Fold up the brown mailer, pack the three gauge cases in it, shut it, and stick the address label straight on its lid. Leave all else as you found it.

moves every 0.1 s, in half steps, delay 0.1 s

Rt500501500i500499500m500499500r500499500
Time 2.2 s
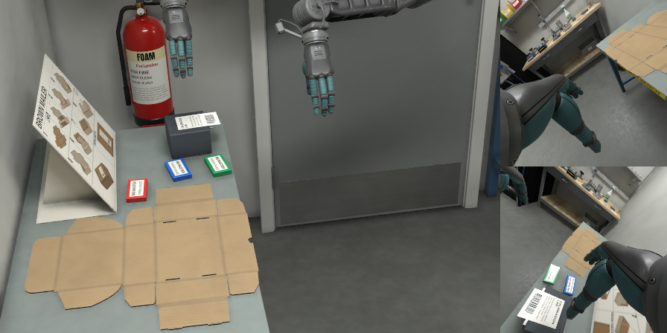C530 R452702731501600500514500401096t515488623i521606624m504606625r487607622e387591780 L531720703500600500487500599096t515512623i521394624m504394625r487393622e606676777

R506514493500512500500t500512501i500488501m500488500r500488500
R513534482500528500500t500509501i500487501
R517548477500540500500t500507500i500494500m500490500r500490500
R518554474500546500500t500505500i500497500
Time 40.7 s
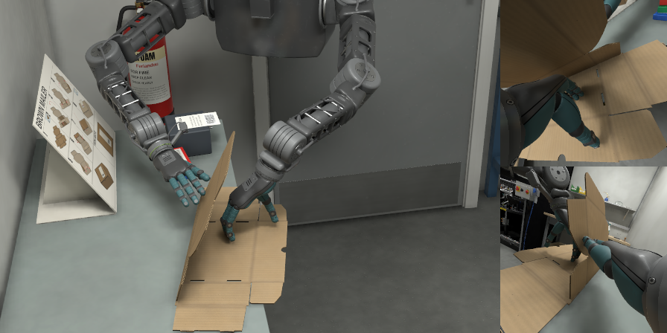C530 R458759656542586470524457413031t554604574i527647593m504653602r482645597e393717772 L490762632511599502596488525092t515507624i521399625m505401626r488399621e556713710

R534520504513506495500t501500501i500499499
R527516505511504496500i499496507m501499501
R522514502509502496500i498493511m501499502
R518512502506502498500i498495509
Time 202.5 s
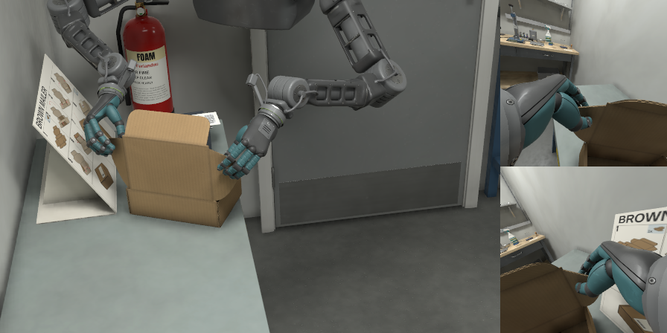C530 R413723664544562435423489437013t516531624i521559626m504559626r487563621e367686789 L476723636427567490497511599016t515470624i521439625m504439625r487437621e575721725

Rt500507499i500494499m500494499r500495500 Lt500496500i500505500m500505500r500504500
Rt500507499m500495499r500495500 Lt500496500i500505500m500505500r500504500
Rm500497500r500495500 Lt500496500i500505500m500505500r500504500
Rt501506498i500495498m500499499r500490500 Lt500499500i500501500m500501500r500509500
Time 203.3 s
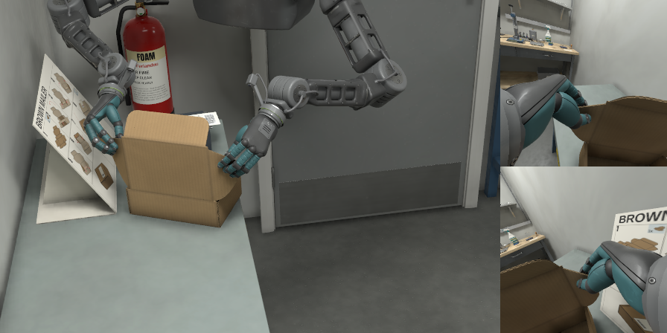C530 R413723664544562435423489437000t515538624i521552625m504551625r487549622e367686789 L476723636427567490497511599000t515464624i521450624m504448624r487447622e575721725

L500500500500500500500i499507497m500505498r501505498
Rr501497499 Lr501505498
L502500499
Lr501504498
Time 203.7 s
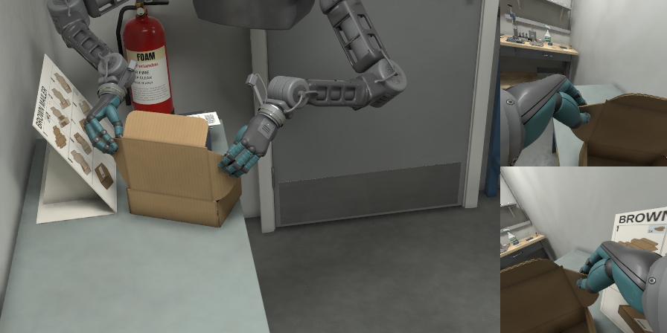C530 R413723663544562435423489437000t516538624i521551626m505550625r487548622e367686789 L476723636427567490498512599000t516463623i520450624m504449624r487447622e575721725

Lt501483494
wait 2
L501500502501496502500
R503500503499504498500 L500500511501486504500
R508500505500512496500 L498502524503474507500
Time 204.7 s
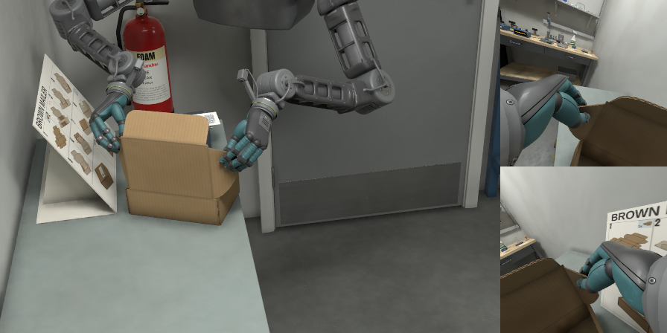C530 R415723665538560429415493448000t516538624i521552626m505550625r488547621e369688788 L476723642427561469467508594000t514462623i520449624m504448624r487447622e569731734

R527500503497532497500e532514465 L481502522501462508500t503484494i500508497r500503499
R530500501496534495500 L479502519500464506500
R530500501496532495500t500518493m499498499r500499499 L475502520500468506500
R533502503497526497500 L475502520500472504500i500511495m501506497
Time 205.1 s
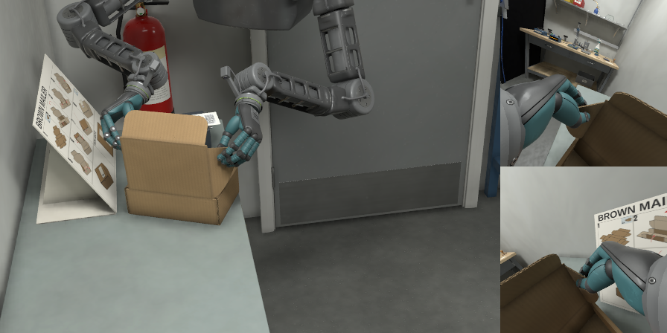C530 R418723666520557421404495472000t517538624i521553626m505550624r488546621e375692782 L474723645435557450442506581000t515461623i520448625m504448624r487449621e557738740

R534502500497522497500 L475504520500474504500
R536502499497522497500 L473504519500478504500
R532504499497516499500 L478504515501484504500t500486495i499511496m500503499r501501500
Rt498517493m501496498 L483502511501494502500
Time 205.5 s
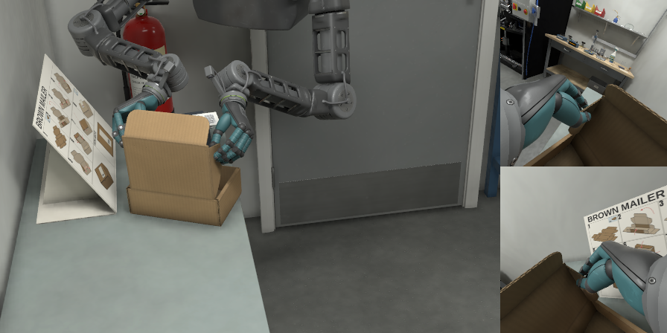C530 R422723666505555417401496491000t517540624i521555627m503551625r488546621e383696776 L471723648445555438427504568000t517461623i521446625m505449624r487450621e546741743

hold
R515502499 Lt499487495m500506497
hold
R518504502t497515494m500494497e504514505 L490506508
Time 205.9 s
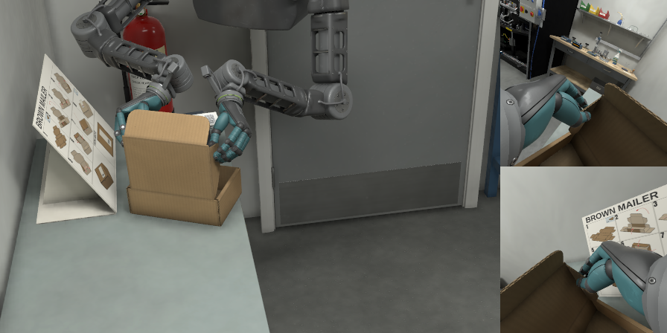C530 R422723666503555417400495493000t517540624i521556627m504552625r488546621e385697774 L471723649446555436425504566000t517460623i521444626m504448625r488451621e543742744

R521508511e505522509 L490508519501504502500
R524512519497494499500e502524512 L492512529499504503500
R527514520e502526512 L492514531t498488495i499514494
R526516518e504526511 L492516529500504500500
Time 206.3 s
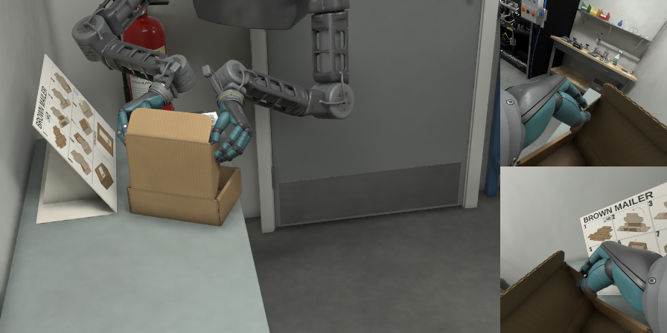C530 R423724669503554416400495493000t516540624i521557627m503552625r488546621e385700776 L471724652446553435425504566000t517460623i521444626m504447625r488451621e544742746

R523518517499494498500e506526511 L493518526500504500500
R523520515497494499500e507526512 L493520526
R523520515t497514494i498481492e507526512 L495522526501506502500t498490496i500516494m501508496
R521524516497494499500e508528514 L496524523499506503500
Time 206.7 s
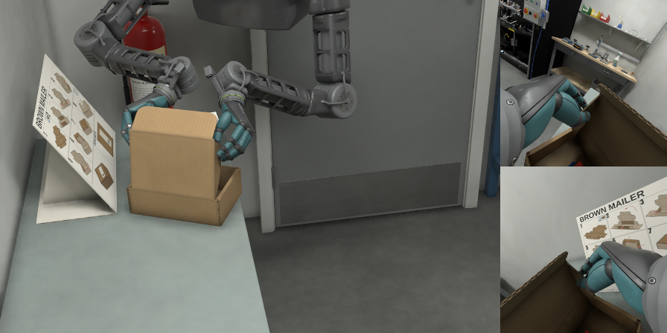C530 R425726673503552414400494493000t516540624i521558627m503553626r488546621e386705779 L472726656446552434425505566000t516460623i520442626m504447625r488451621e547744750

R519528516496494500500e506530517 L498526524496504501500
R518530519496494500500e506532521 L498530524494504502500
R516532520494494500500e508540527 L498532522495506504500
R513534518493494503500t498513495i502480493e508544533 L501532521495508504500
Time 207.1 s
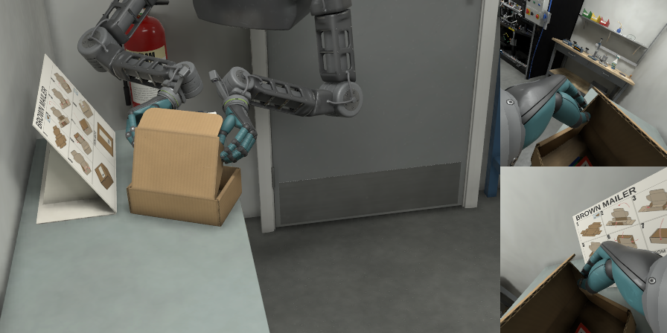C530 R427730677503548412400493493000t515540623i517557627m503553626r488545620e386711783 L474730660445548431425508566000t516461623i520444626m504448625r488451621e551745754

R507536519494492502500e503536535 L504534518494508502500e539498517
R503536518494490502500e497528537 L506534517494510502500
R502536516493488503500e498530541 L508536514493510503500i500516494m500505497
R501530515494490502500t498515494i503481492e500526534 L506528511494508502500i500516493
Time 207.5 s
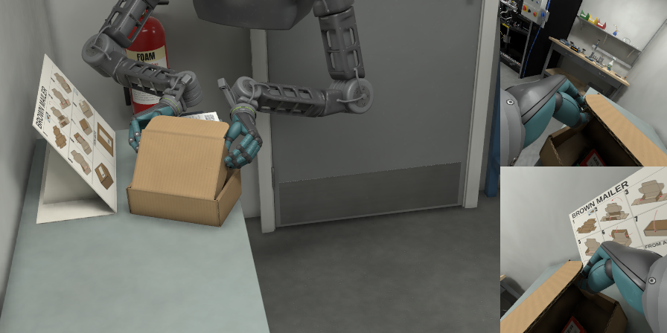C530 R427736681505543410401490489000t514539624i516554626m503551625r488545620e387719790 L476736664441543431428510568000t515462623i520445625m504449625r488451621e559745759

R503518507 L500516506t499487495i499514494
L494506502
Rt496517494i498484493m501497499
hold
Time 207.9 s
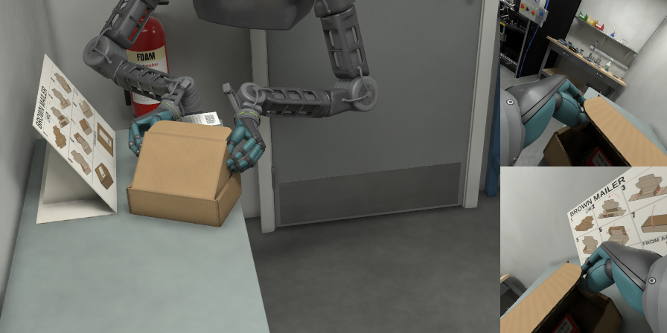C530 R426739683507541409401489488000t516538624i523554626m504550624r488545620e387722795 L477739664440541431429511569000t515463624i522446625m504450623r488451621e563745761

Rt497509497i498492497m500499499 Lt499489496i498511495m501502499
R504500499t500499500i500499500m500499500 Lt498492498i498510496m501501500
R504500505t500497500i501501500m499501500r500502500 Lt498493498i498509496
R505500519t500496500i501503500m500504500r500505500 Lt498494498i499509497m500501500
R508498538t500490500i500512499m500511500r499517501 Lt499494498i499508497
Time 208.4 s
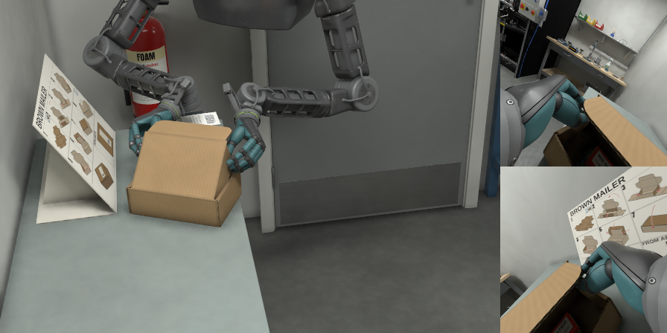C530 R427739684508541409401490487004t516535624i523557627m503552625r488546620e386722795 L477738664439541432429511569000t515463624i521446625m505449624r488451621e563745761

R507498559t499489500i499517499m500515500r500516501 Lt499495498r499499500
R498494574t499493500i498511498m500512500r500510500e471500543 Lm499500500
R485488580i499502499r500509501e461492551
R478468572e462486546
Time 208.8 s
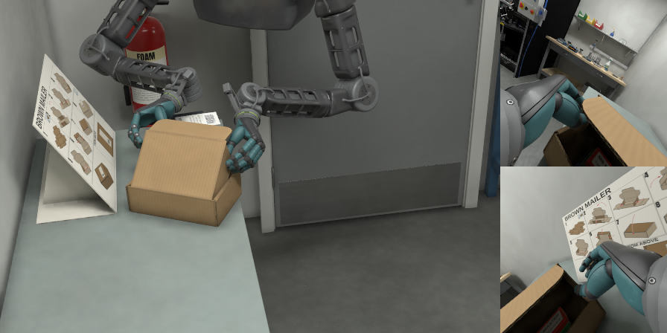C530 R427737697508541409401490486029t515525624i522571625m504567625r488563621e382723803 L477739664439541432429510570000t515464624i521447625m504450624r487450621e563745761

R484440555i500498500e469482531 Lt499495499m501500500
R499414537e479478506
R508394522e489478483
R509412514e495484476
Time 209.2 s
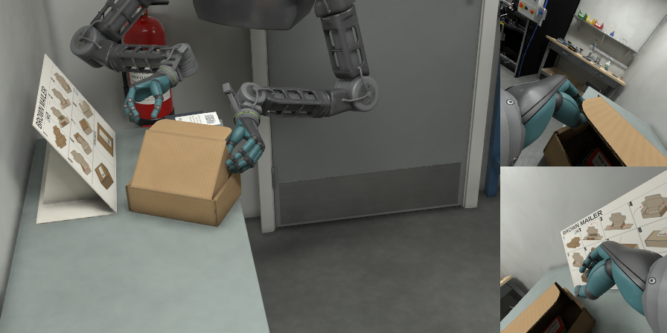C530 R425723709508541409402490486028t515525624i522569625m504568625r488569622e375719809 L477739665439541432429510570001t515464624i520447625m504449624r487450621e563745761

R504458505e499492485
hold
R500500500
hold
R510498492510492505500t500488500i499512500m500513500r500512500
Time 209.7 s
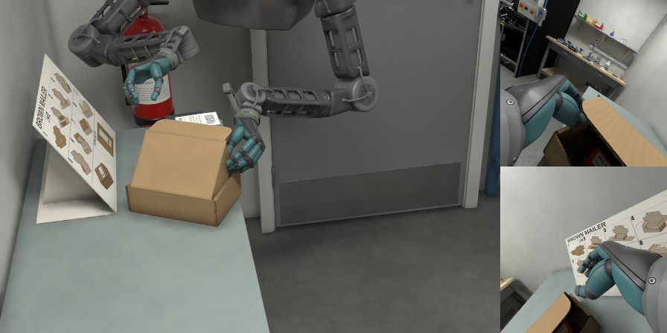C530 R426714710508541409402489486028t515525624i522569625m504568625r488569622e374717806 L477739665439541432429510570001t515464624i520447625m505449624r487450621e563745761

R528492477531474514500t500476500i499523500m500524501r500522500
R540486466544462520500t500477500i500522500m500523500r500520500
R543484462547458523500r500514499e496452444
R546484463549456522500e501446435
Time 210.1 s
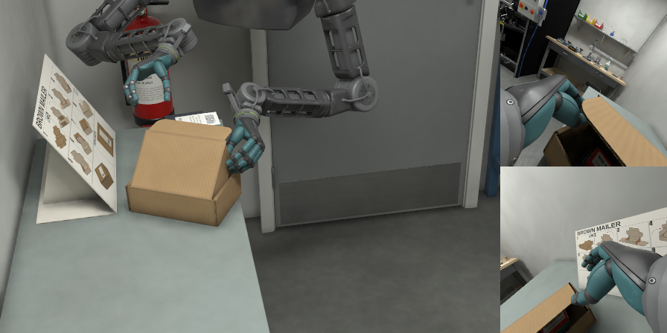C530 R430713707516555418405486472063t515508625i521586626m504586626r487585622e374713800 L477739665439541432429510570001t515464624i520447625m505449624r487450621e563745761

R545484462549456522500e513448431
R547488461549458522500e524448427
R549488460549458522500
R550488462549456522500
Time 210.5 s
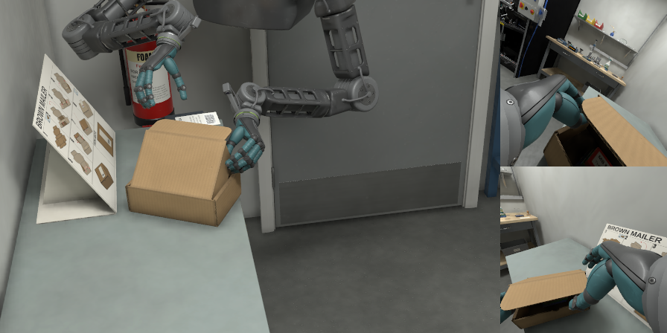C530 R442711699525586455425488435080t515499625i521594625m504594625r487594621e377702785 L477739665439541432429510570001t515464624i520447625m505449624r487450621e563745761

R550488462549456522500
R549494460547460523500
R548502458542462521500
R543520456534470515500
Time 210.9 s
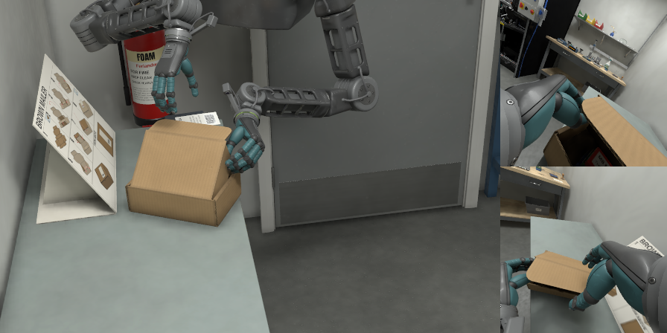C530 R452710692518598491448502415080t515499625i521594625m503594625r487595621e389690769 L477739665439541432429510570001t515464624i520447625m505449624r487450621e563745761

R534544453521482511500
R521558460509490507500
R509560473e521510492
R501544485
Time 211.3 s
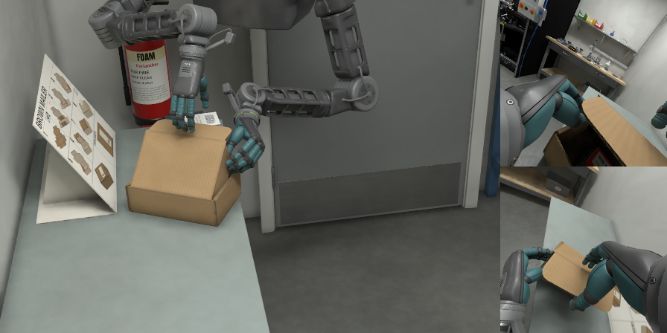C530 R460718683506598517465518408080t515499625i521594625m504594625r487595621e402686760 L477739665439541432429510570001t515464624i520447625m505449624r487450621e563745761

R498520494
hold
hold
hold
